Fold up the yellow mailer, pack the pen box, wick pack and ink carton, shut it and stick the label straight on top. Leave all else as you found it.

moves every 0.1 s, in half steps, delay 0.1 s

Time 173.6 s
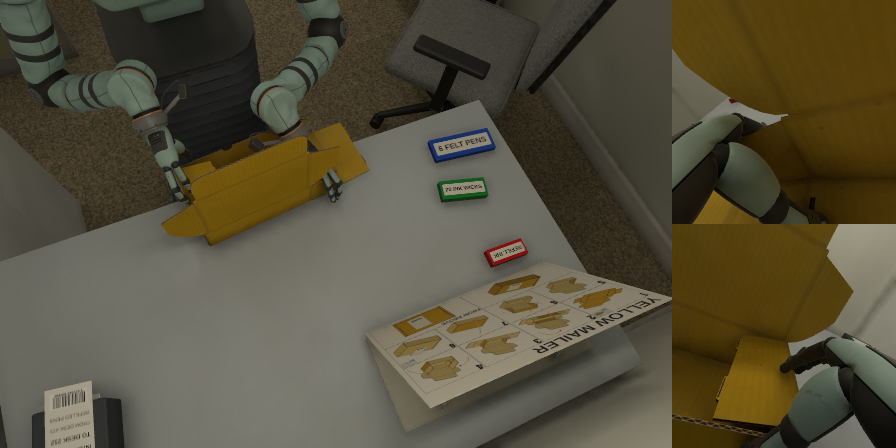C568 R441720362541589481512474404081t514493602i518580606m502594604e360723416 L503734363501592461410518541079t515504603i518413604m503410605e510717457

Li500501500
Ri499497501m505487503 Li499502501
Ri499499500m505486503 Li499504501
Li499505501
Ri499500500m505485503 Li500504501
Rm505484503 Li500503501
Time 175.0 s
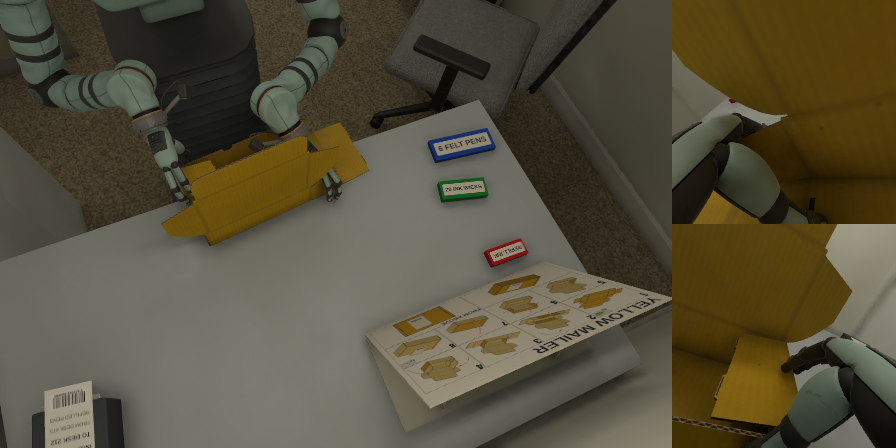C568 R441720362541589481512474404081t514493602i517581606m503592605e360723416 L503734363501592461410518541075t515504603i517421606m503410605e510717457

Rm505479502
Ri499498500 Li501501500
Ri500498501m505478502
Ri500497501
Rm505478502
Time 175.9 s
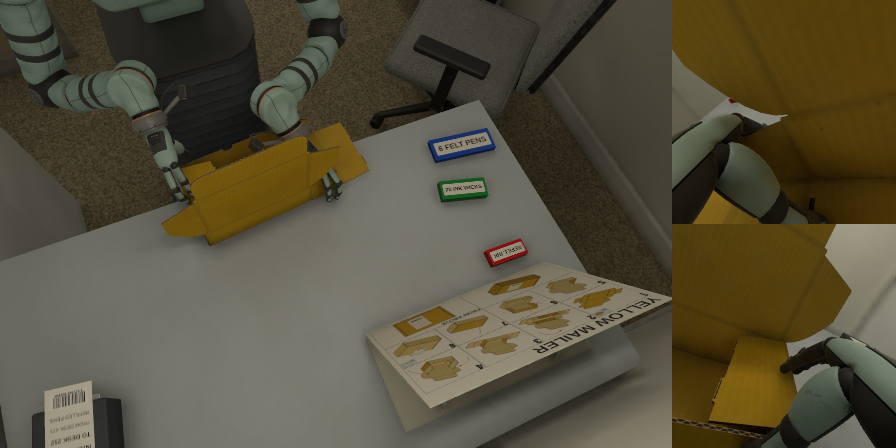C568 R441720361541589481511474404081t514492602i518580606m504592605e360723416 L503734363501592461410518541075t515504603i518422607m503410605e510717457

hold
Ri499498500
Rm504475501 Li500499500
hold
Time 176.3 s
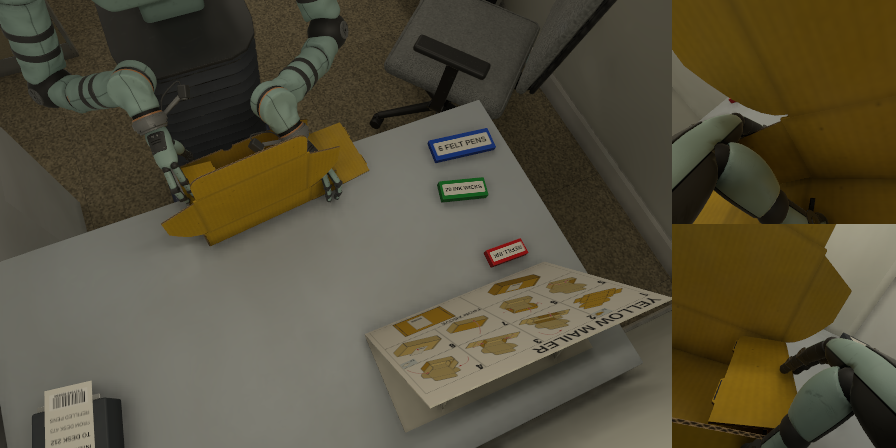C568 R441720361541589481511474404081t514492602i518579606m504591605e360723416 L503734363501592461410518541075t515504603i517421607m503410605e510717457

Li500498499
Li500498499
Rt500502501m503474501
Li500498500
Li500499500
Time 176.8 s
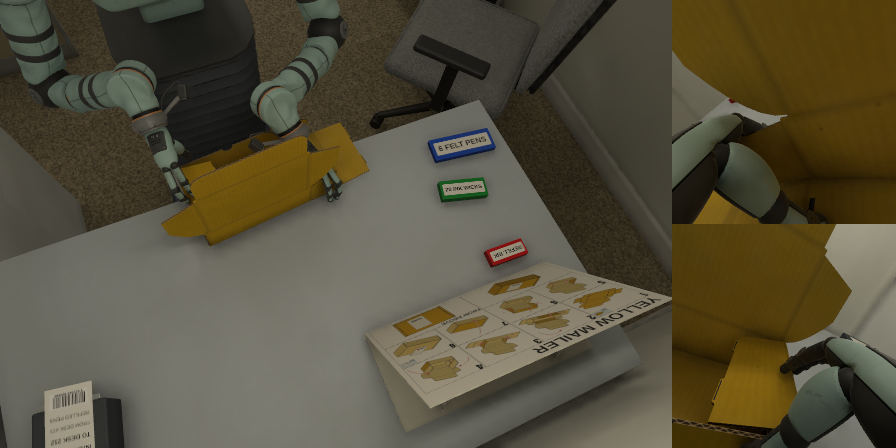C568 R441720361541589481511474404081t514492602i517579606m504591605e360723416 L503734363501592461410518541077t514504603i517418606m503410605e510717457

hold
Rm503473501 Lt494500500i500502500
hold
Rt499502500i499498501 Li500503501
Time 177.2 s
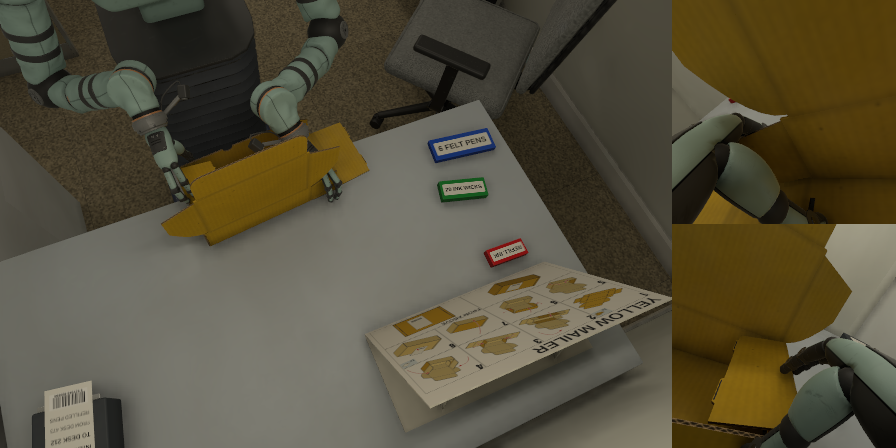C568 R441720361541589481512474404081t514492602i517579606m504591605e360723416 L503734363501592461411518541076t514504603i517419606m503410605e510717457

hold
Rm503472500 Li500503501
Rt500502500 Li500501500
Ri499500499 Li500499500
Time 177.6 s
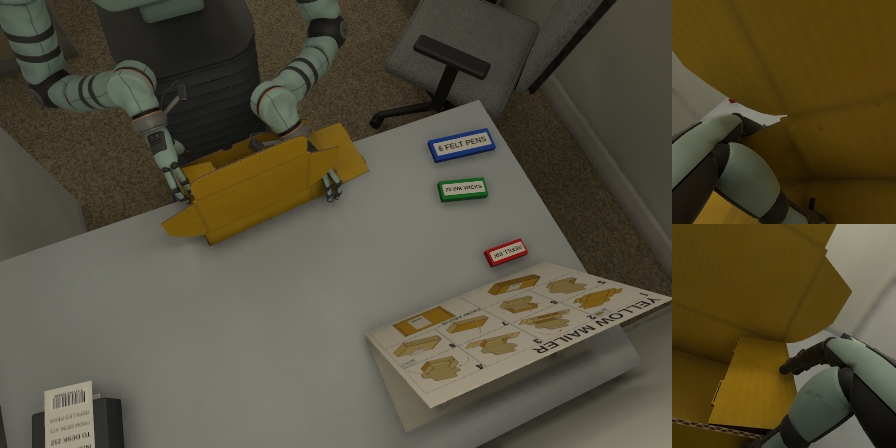C568 R441720361541589481512474404080t513492602i517579607m504591605e360723416 L503734363501592461410518541075t514504603i517421607m503410605e510717457

Rm503472500
Ri499501499
Ri500499500 Li500499499
R511510503505496502500i500499501m503471500
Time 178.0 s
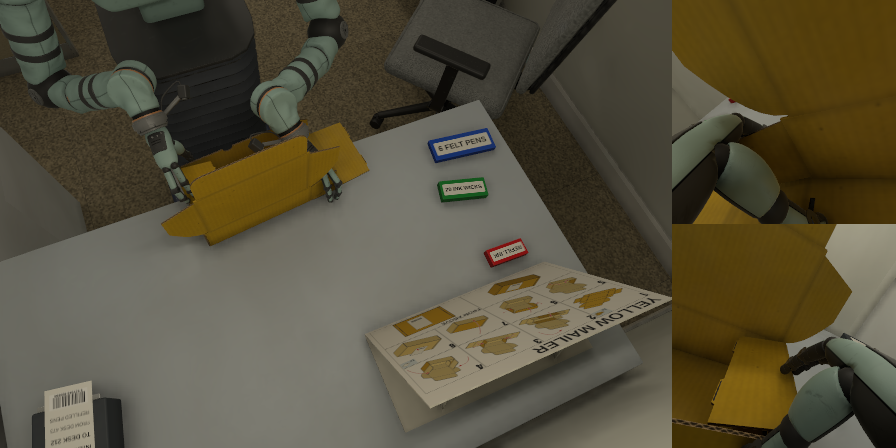C568 R441720361541589481512474404080t513492602i517579606m504591605e360723416 L503734363501592461410518541076t514504603i517418606m503410605e510717457

Lt493500500i500498499
R511510503505496506500
R513510503506498520500i500501500e530502489 Li501500500
R514510502505500531500i500502499e546500476
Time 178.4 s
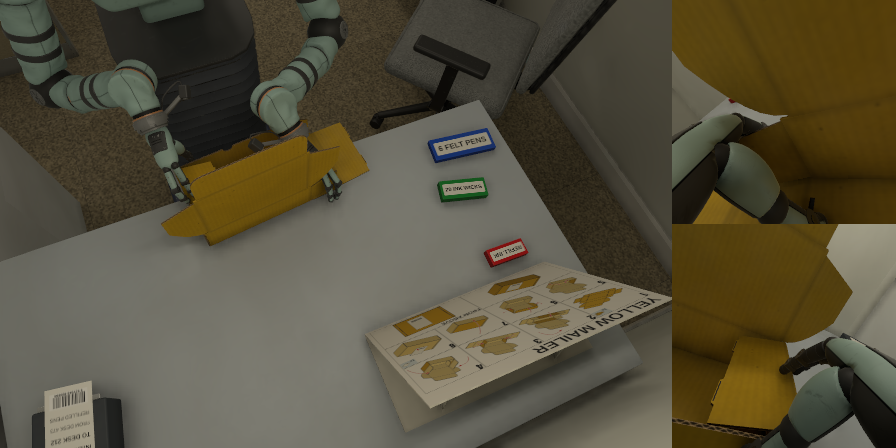C568 R441720361535592480512475404080t514492602i518579607m504591605e363723415 L503734363501592461410518541077t514503603i518417605m503410605e510717457

R517510502506500538500i499503499m502471500e549496468 Li500502501
R516512501506500538500m502471500e547494469 Li499502501
R514514502503498537500i499502499e543494474 Li499503501
R513516503501498538500i500501500m502471500e545496486
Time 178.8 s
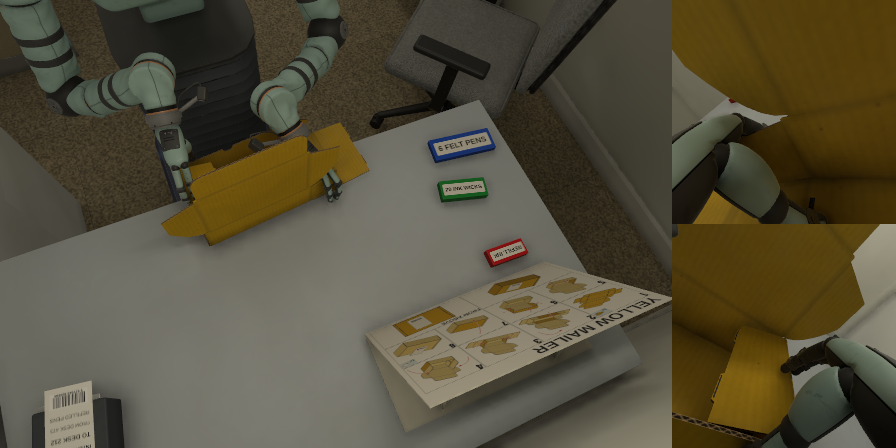C568 R442720361510597478516476404081t513492602i517581606m504590605e373722409 L503734363501592461410518541076t515503603i518419606m503410605e510717457

R512516501503500537500i500499500e543496496
R512518501502500535500e538496500 Li500501500
R512520501501498533500
R509520500502498530500i501500500
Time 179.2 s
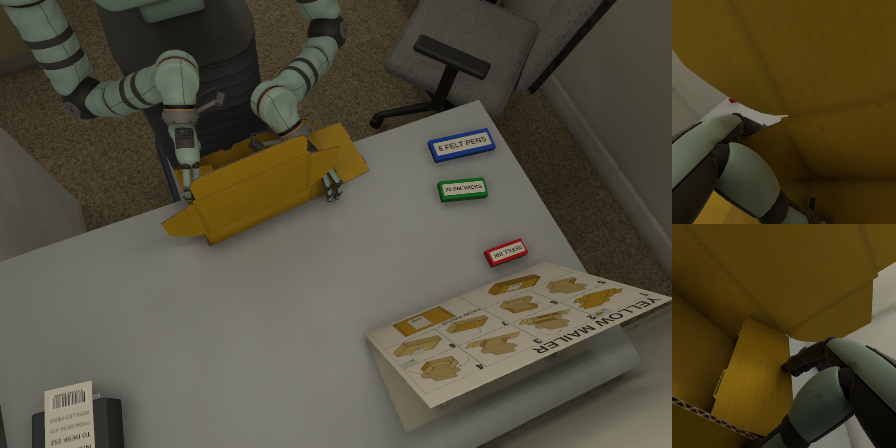C568 R442721361484595473519476405081t513492602i517581606m502589605e382721408 L503734363501592461410518540075t515503603i517420606m503410605e510717457

R505520502503500528500 Li500499500
R504520503505498522500i501499501
R503518501506498512500
Rt501501500i500498500m505473500
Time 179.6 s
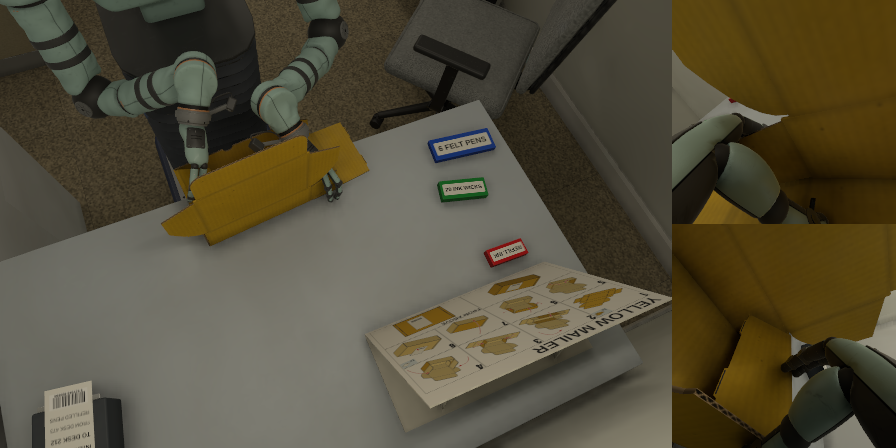C568 R442721361470591470522476405080t513492602i518581606m502589605e385721408 L503734363501592461410518541076t515504603i518419606m503410605e510717457

hold
Ri500499500 Li500500499
Ri500497501
Rm506473500 Li499500500
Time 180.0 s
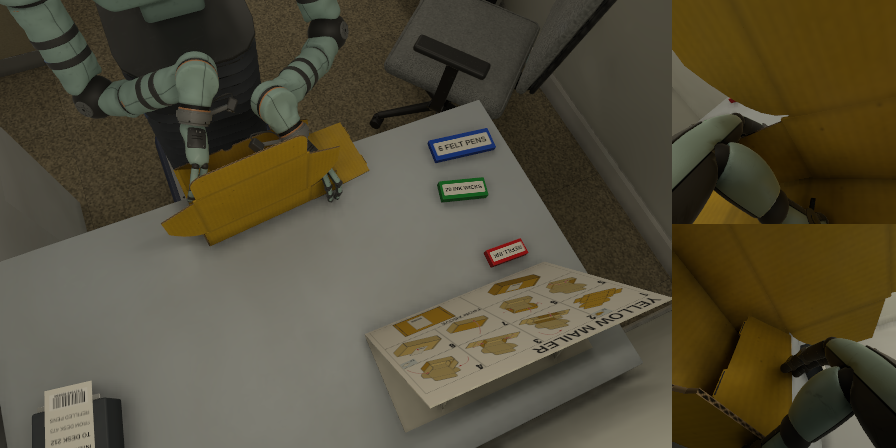C568 R442721361470591470522476406080t513492602i518580606m502589605e385721408 L503734363501592461410518541076t515504603i518419606m503410605e510717457

Ri500498500 Li499501501
Ri500500499 Li500502501
Rt501502501i500501500
R503516501m506474500 Li500500499
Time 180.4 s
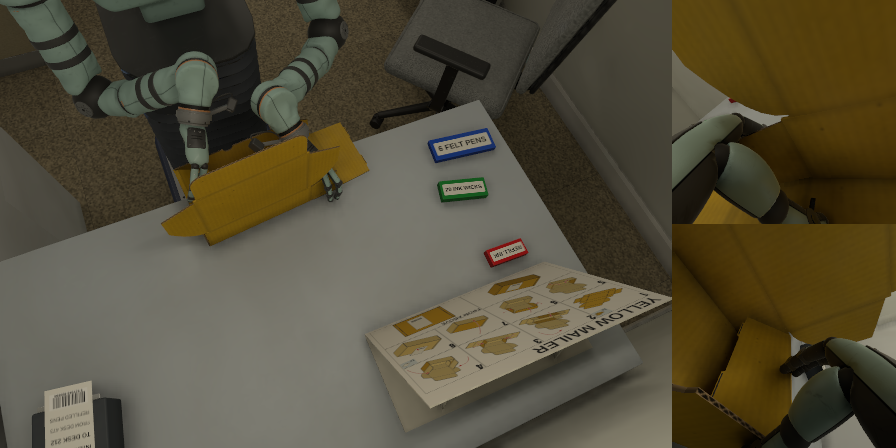C568 R442721361470591470522476405079t514492602i518580606m503589605e385721408 L503734363501592461410518541076t515504603i517420606m503410605e510717457

Li500500499
Rt501501500 Li500499500
Ri500506499 Li500499500
Ri500508498
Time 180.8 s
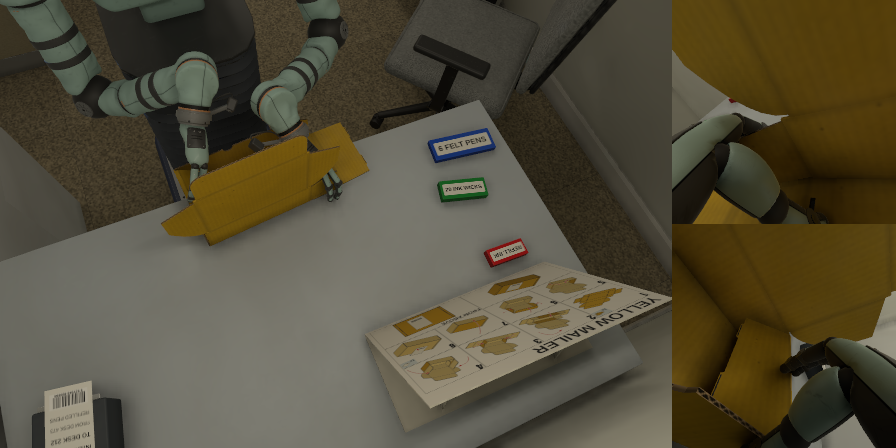C568 R442721361470591470522476405080t514492602i518582606m503589605e386721409 L503734363501592461410518541076t515504603i517418606m503410605e510717457

Rt501501500i500507498 Li500501501
Li500502501
hold
Rt502501500m505475500 Lt492500500i500502500
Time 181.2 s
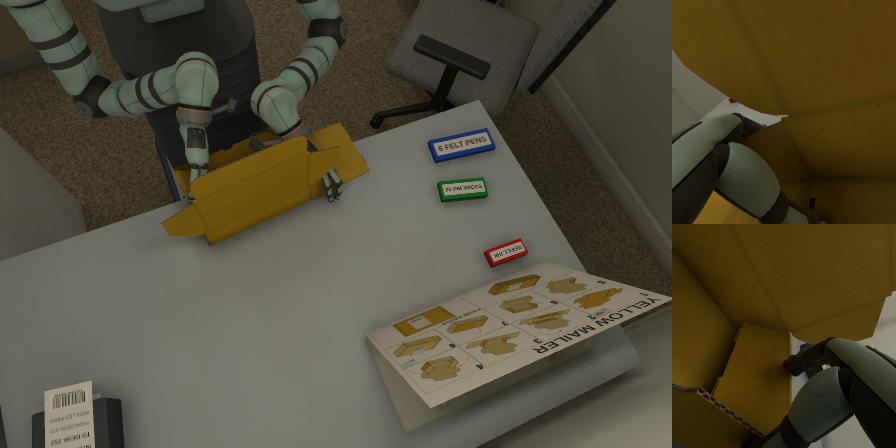C568 R442721361470591470522476405081t514492602i518587605m503589605e385721409 L503734363501592461410518541076t515504603i517420607m503410605e510717457

Li500500499
hold
Rm504477501 Li500498500
Rm502482501 L502520499499498494500i500499500
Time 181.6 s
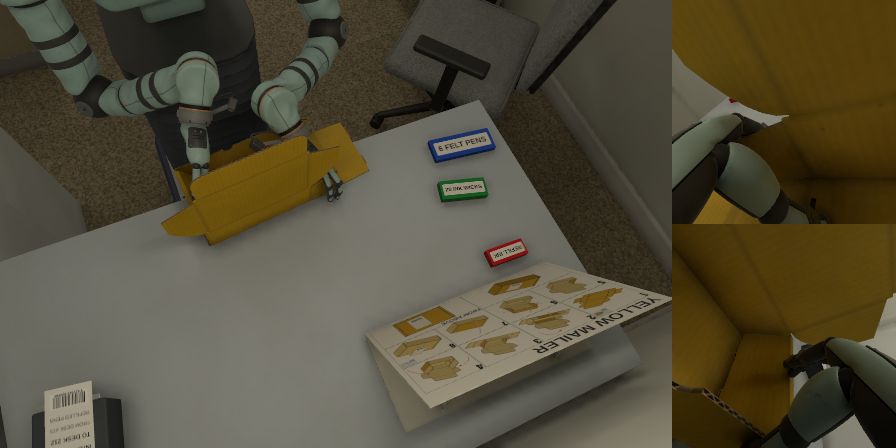C568 R443723362470591471523478405074t515493602i518587605m509571606e385721409 L503734363501592461410518540076t515504604i517419606m503410605e510717457

Rm500498501
Rm499501501 Li500501500
Rt500501501m499510501 Li500501500
Rm498509501
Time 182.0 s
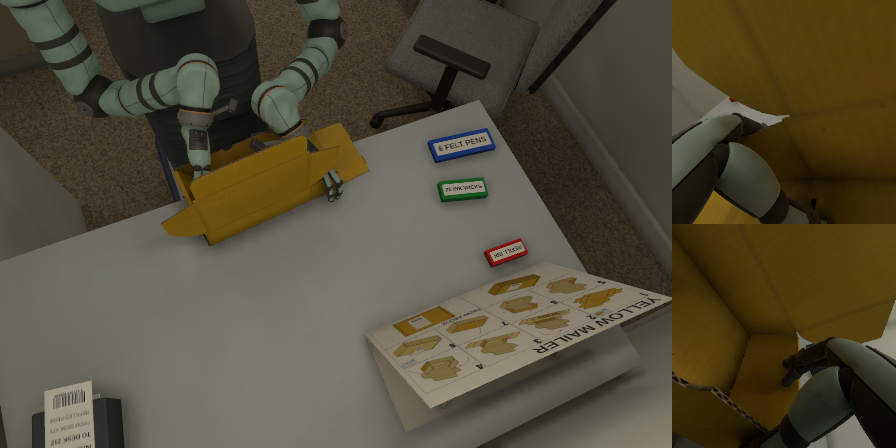C568 R443723362470592473523479405073t515493602i519587605m508569607e386721409 L503734363501592461410518540076t515504604i518419606m503410605e509717457

Rm498517500 Li500501500
Rt498497501m498516500 Lt491500499
Rm497518498 Li500501501
Rt498497500m497516497
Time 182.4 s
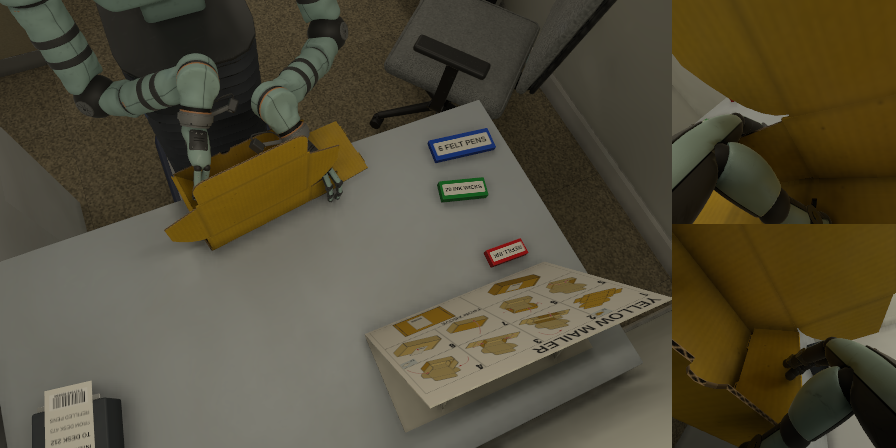C568 R443723362470592473523480405081t514490603i518588605m507583607e386721409 L503734363501592461410518540077t517505604i518420606m503410605e509717457

Rm496514497 Li500502500
Rm497511498
Rm497507498
Rm496505499 Li499501501
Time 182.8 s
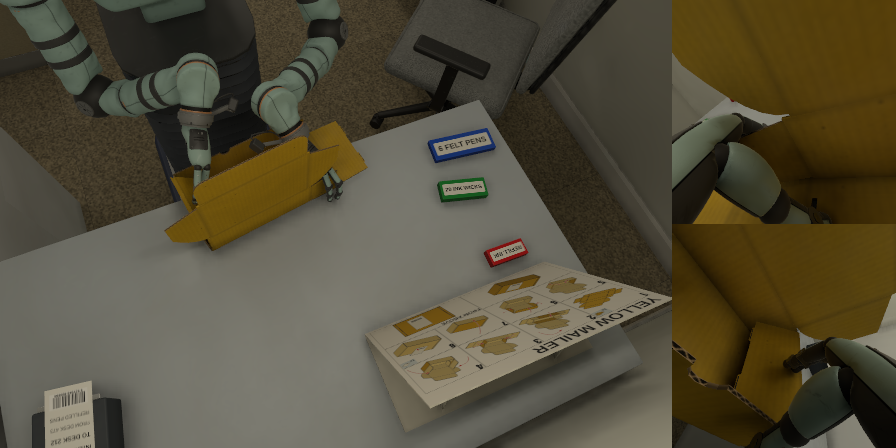C568 R443723362470591473524479405081t513489603i518588605m505595604e385721409 L503734363501592460410518540076t517505603i518422606m503410605e509717457

Rm497502500
Rm498499501
Ri500502499m499497501 Li500499500
Rm499495501 Li500497499
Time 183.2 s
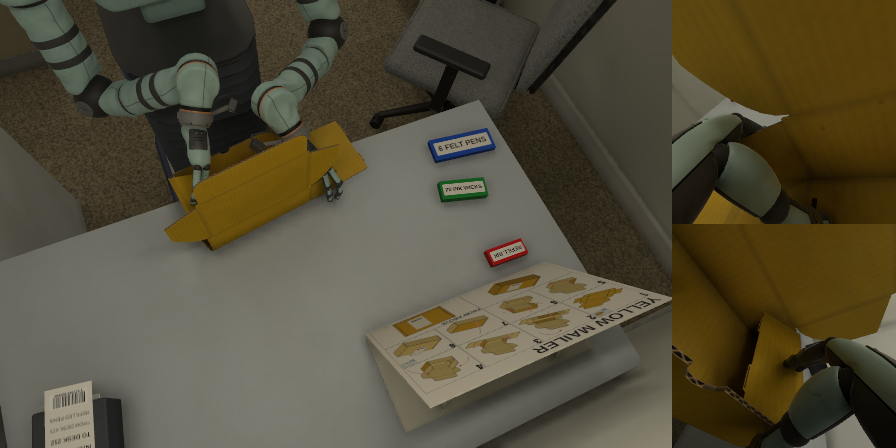C568 R443723362470591472523479405081t513489603i517588605m502597604e385721409 L503734363501592460410518540076t517505603i517421607m503410605e509717457

Rm500494502 Li501496499
Ri501503499m500493502 Li501496499
Rm500492502 Li501497499
Ri501504498m500491502 Li500498499
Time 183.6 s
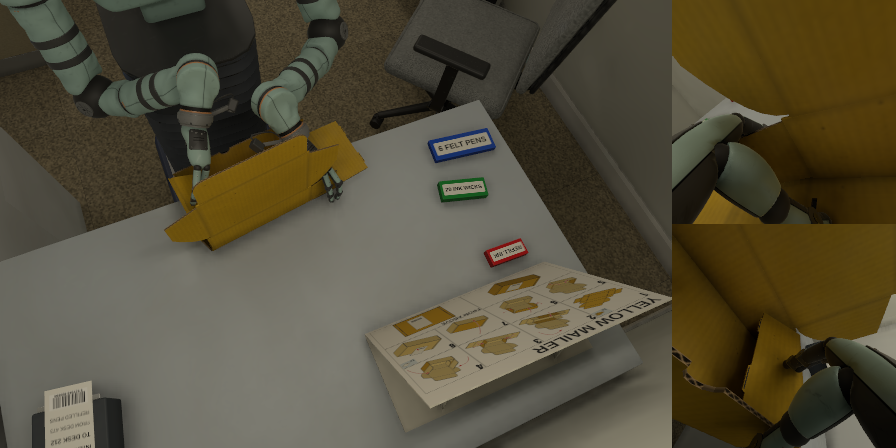C568 R443723362470591472524479405081t513489603i518588605m502596604e385721409 L503734363501592461410518540078t517505603i518416606m503410605e509717457

Rm501489503
Ri500501500m501488503
Rm501487503
Rm501487502 Li500501500
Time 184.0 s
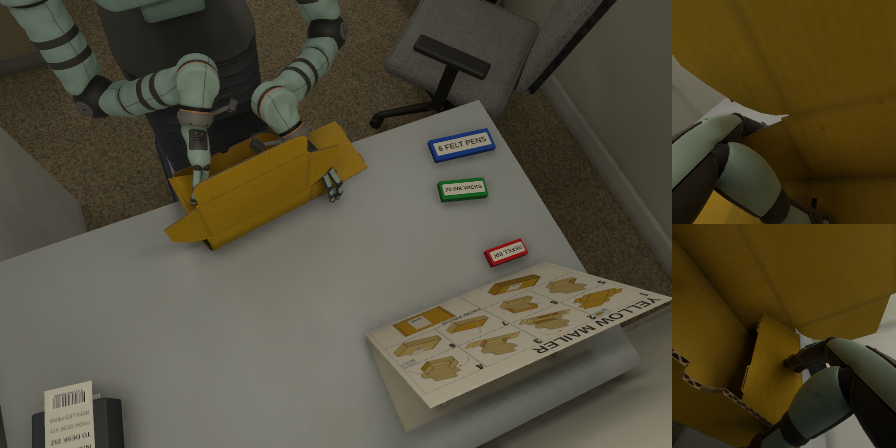C568 R443723362470591472524478405081t513489603i518589604m503595604e385721409 L503734363501592461410518540079t517505603i518415605m503410605e509717457

Rm501486503 Li500502501
Rm501486502 Li500502501
Rm500486502 Li500503501
Rm500486502
hold
Rm500487502
Rm500488502
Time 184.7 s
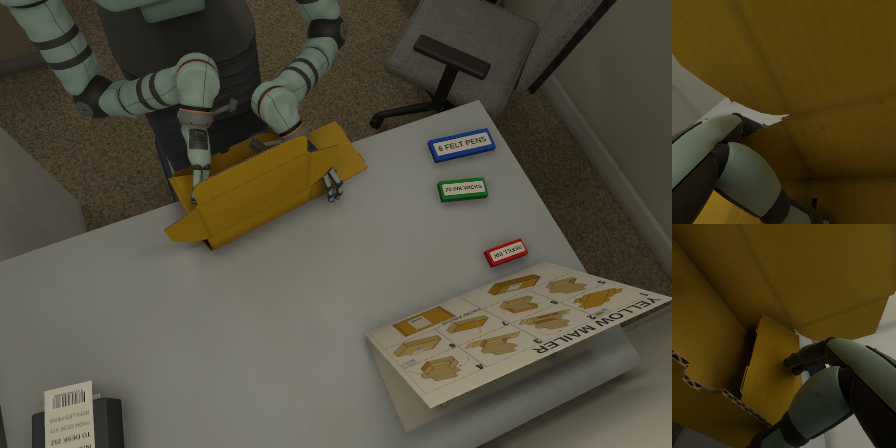C568 R443722362470591472524478405081t513489603i518589604m503589605e385721409 L503734363501592461410518540077t517505603i518418606m503410605e509717457

hold
Li499500500
Rm501491502
hold
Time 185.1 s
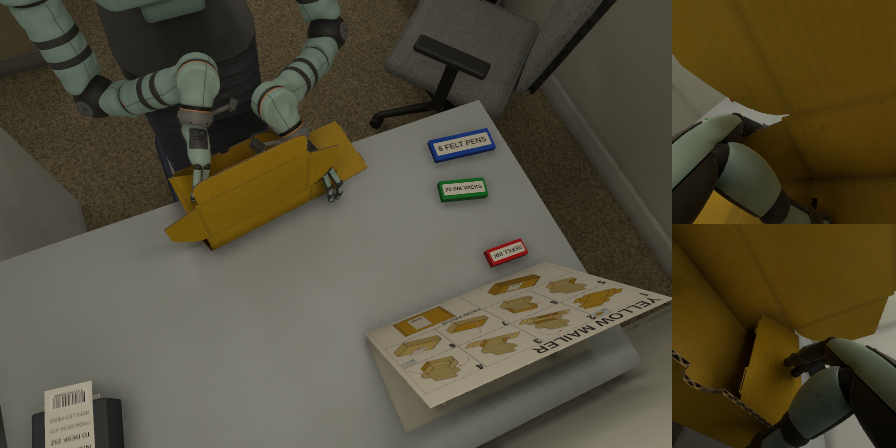C568 R443722362470591471524478405081t513489603i518589604m503586605e385721409 L503734363501592461410518540078t517505603i517418606m503410605e509717457

Rm501494502
Rm500496502 Li500499500
Rm500498502
Rm500499501 Lt489499500
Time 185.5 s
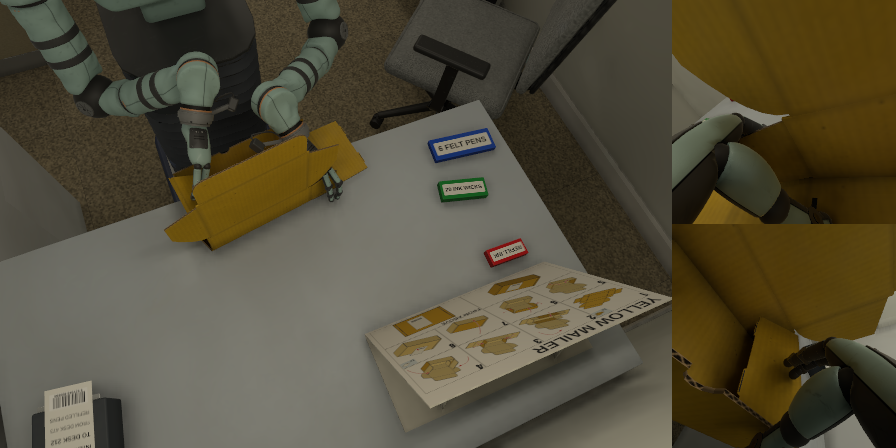C568 R443722362470591471524478405081t513489603i518589604m504584606e386721409 L503734363501592460410518540078t517505603i517417606m503410605e509717457

Rm500501501 Li501500500
Rm499502501 Li501500499
Rm499503501 L501518497t488499499i501499499
Rm499504500
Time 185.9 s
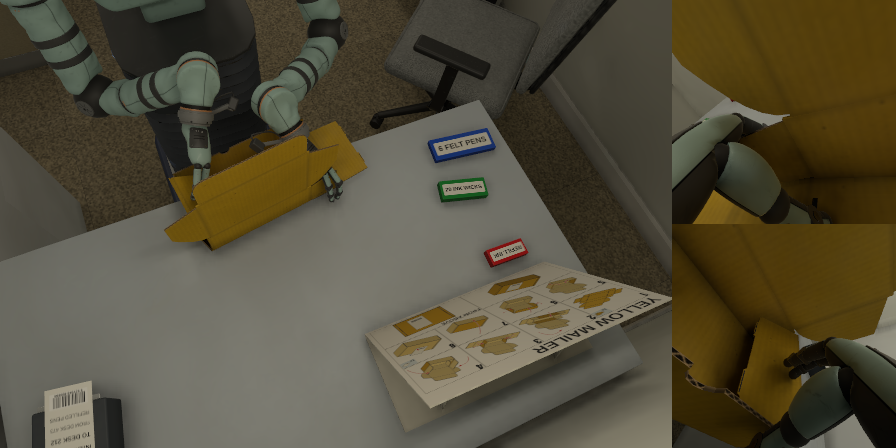C568 R443722362470591471524478405081t513489603i518589604m504584606e386721409 L503734363501592460410518540078t517505604i518417605m503410605e509717457

Rm500504500 Li500499500
Rm500505500 Li500498500
Rm500506499 Li500497500
Rm499507499 Lt489499500i500496499
Rm499508499 Li499497499
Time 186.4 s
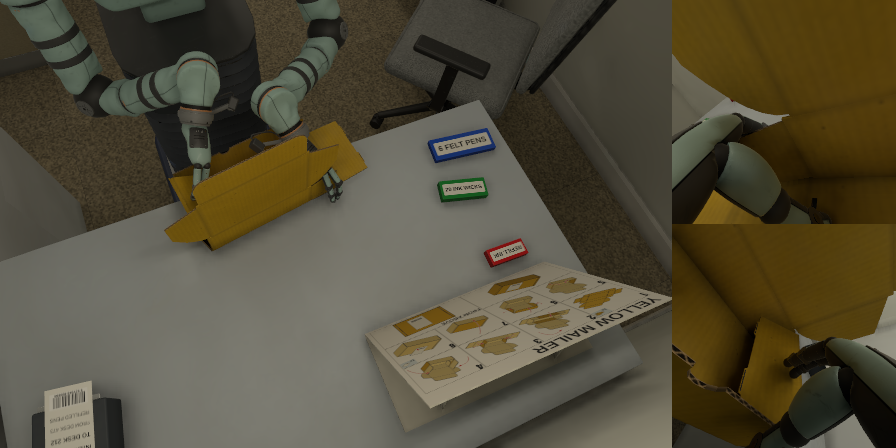C568 R443722362470591472524478405081t513489603i518589604m504586606e386721409 L503734363501592460410518540080t517505603i518413605m503410605e509717457

hold
Rm499506500 Li499497499
hold
Lt489499499
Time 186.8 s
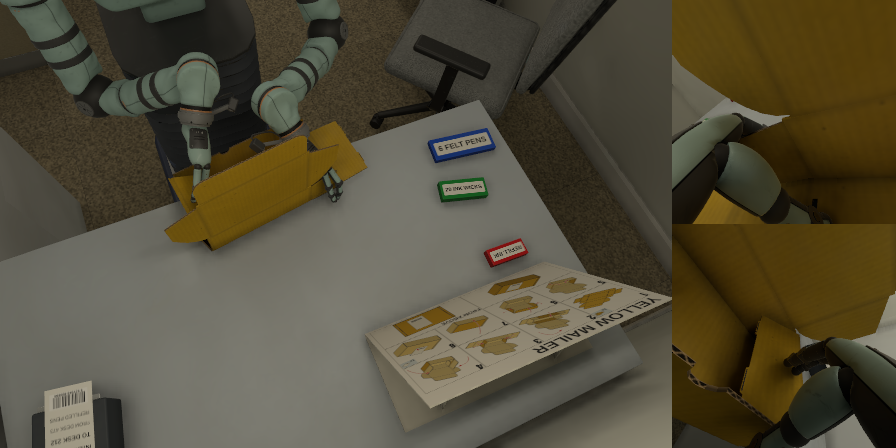C568 R443723362470591472524478405081t513489603i518589604m503592605e385721409 L503734363501592460410518540080t517505604i517410604m503410605e509717457

Li500499499
Rm500501500 Li501500500
hold
Rm501500500
Rm500499500
hold
Rm500498501
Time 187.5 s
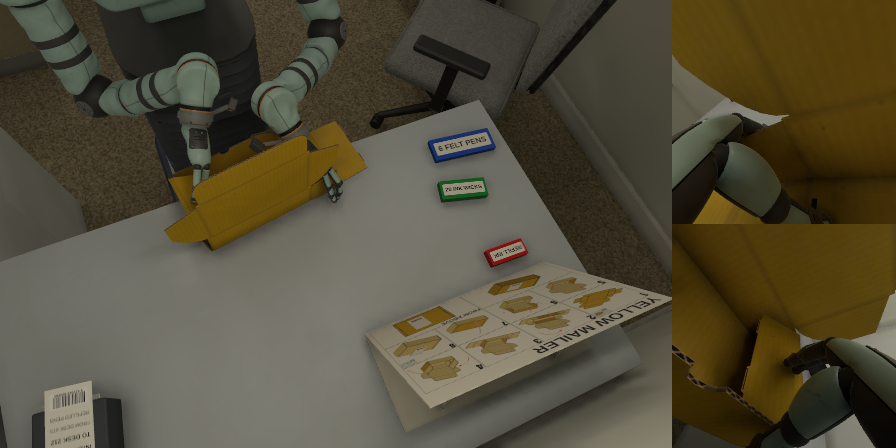C568 R443723362470591472523478405081t513489603i518589604m503592605e385721409 L503734363501592460410518540080t517505603i518411604m503410605e509717457

Lt490499500
hold
Rm501497501
hold
Rm501496502
hold
Rm500496502
Rm500495501
Rm500495501
Rm500494501 Li499498499
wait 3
Rm501493502
Li501498499
hold
hold
Rm500492502 Li500497499
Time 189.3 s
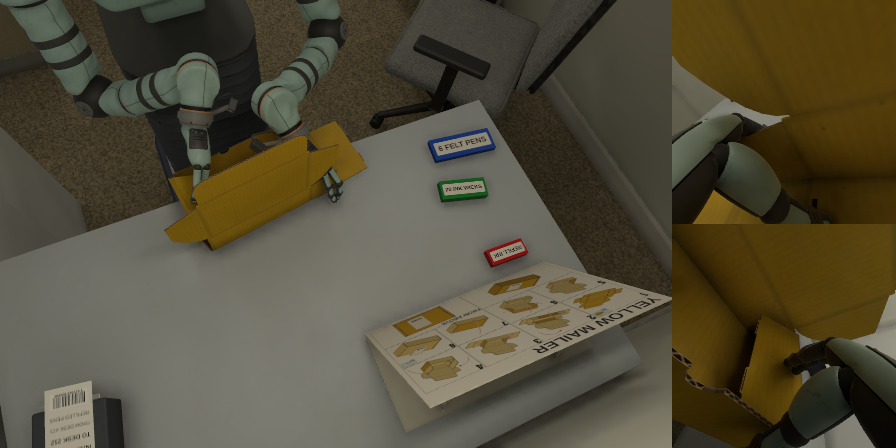C568 R443722362470591472523478405081t513489603i518589604m504591605e385721409 L503734363501592461410518540080t517505604i518412605m503410605e509717457

Li500496499
hold
hold
Rm500491502
hold
hold
hold
Rm501490502 Li500499500
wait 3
Li500501501
Rm500490501
hold
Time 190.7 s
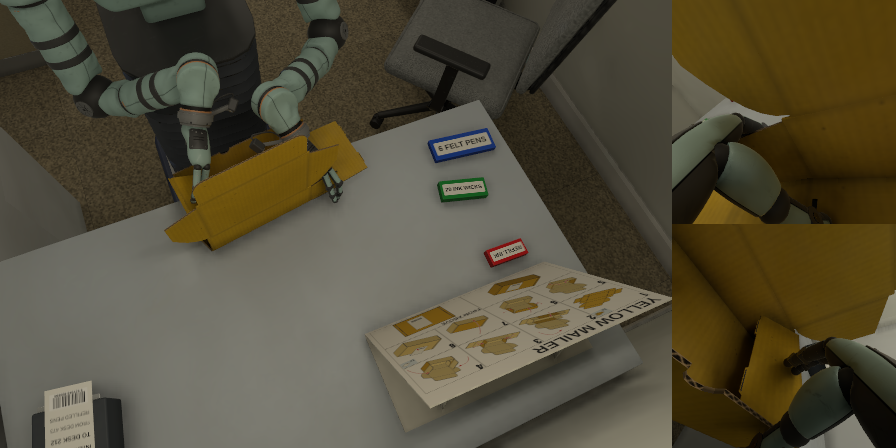C568 R443722362470591472524478405081t513489603i518589604m504591605e385721409 L503734363501592461410518540080t517505604i518411604m503410605e509717457

Rm500489501 Li500501500
hold
Li500499500
Rm500490502 Li500497499
Li500496499
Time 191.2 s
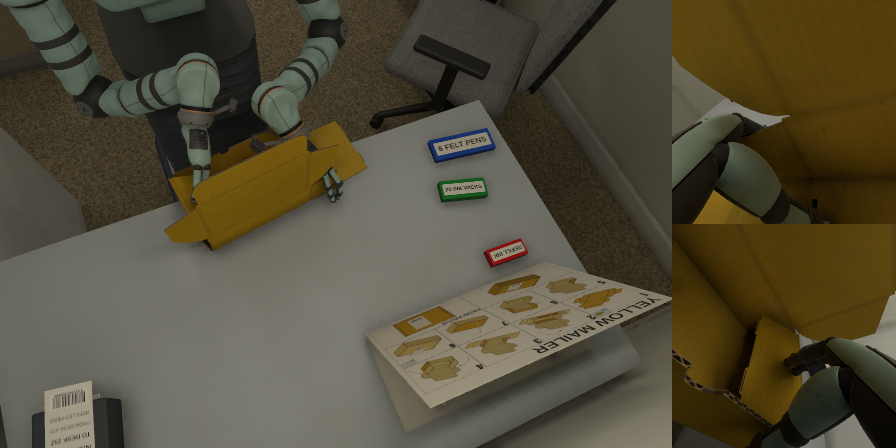C568 R443722362470591472524478405081t513489603i518589604m504589605e385721409 L503734363501592461410518540080t517506604i518413605m503410605e509717457

Li500497499
Rm500493502
hold
Rm500495502 Lt489499499
hold
Rm500496501 Li500501500
Rm500497501
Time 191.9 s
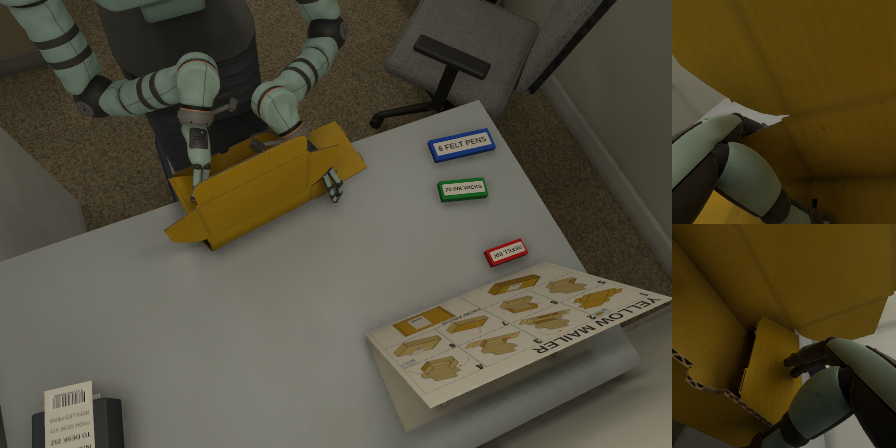C568 R443722362470591471524478405081t513489603i518589604m503587606e385721409 L503734363501592460410518540080t517505603i518411604m503410605e509717457

hold
Rm501498501
hold
Rm501499501
hold
Rm500500501
hold
Rm500501501
hold
Rm500501500
Rm500502500
hold
Rm500503500
hold
hold
Rm501503500
Rm501504500
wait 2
